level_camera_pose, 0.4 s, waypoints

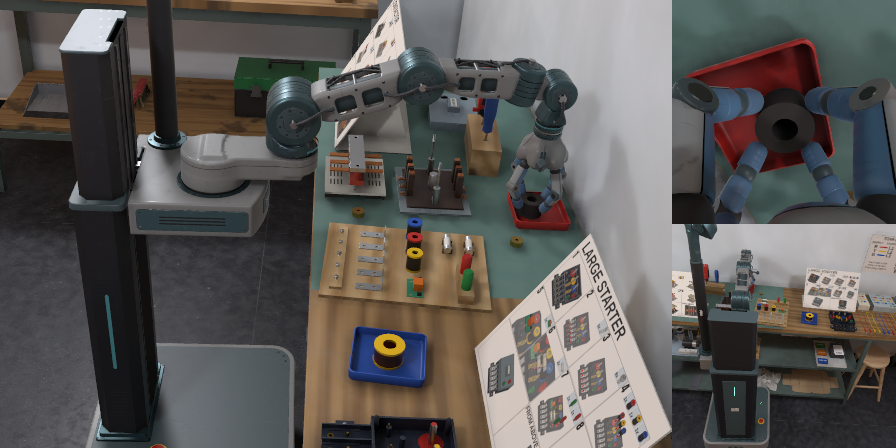R 493 972 1600, 0 100 0, -48 0 88, 56, tips 0 -37 157, 38 0 157, 0 38 158, -37 0 157. Base. Camera 1017, 3 55 83, 100 -6 0
R623743650500600500452500588056t500500500i500500500m500500500r500500500 B500500500

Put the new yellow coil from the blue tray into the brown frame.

R623741650500600500452500588060t500498501m500502500r497500500
